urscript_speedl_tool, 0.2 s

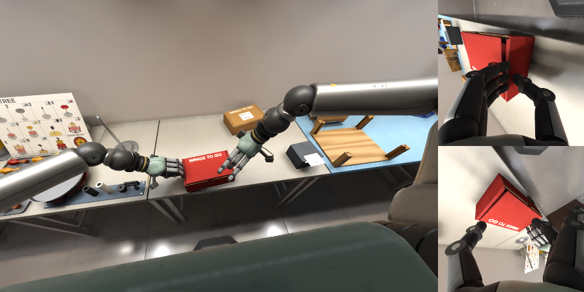R 61 495 323, -46 89 1, -44 -22 -87, 82, tips 0 -55 145, 23 98 133, 0 45 147, -23 102 129. L -176 585 311, 69 70 16, -69 71 -16, 4, tips 0 12 145, 23 -10 147, 0 -10 147, -23 -10 146. Base. Head -9 52. Camera 667, 0 79 62, 100 0 0

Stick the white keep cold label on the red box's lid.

speedl(in_tool([0.182, -0.127, -0.118, -0.18, -0.61, 1.07]), a=5) # right
rq_move(127) # right
set_thumb([0.000, 0.027, 0.002]) # right
set_index([0.000, 0.000, 0.000]) # right
set_middle([0.000, -0.036, 0.000]) # right
set_ring([0.000, 0.000, 0.000]) # right
speedl(in_tool([0.001, -0.002, 0.001, 0.00, 0.00, 0.00]), a=5) # left
rq_move(255) # left
set_thumb([0.000, 0.000, 0.000]) # left
set_index([0.000, 0.000, 0.000]) # left
set_middle([0.000, 0.000, 0.000]) # left
set_ring([0.000, 0.000, 0.000]) # left
set_base([0.000, 0.000, 0.00])
set_head([0.00, 0.00])
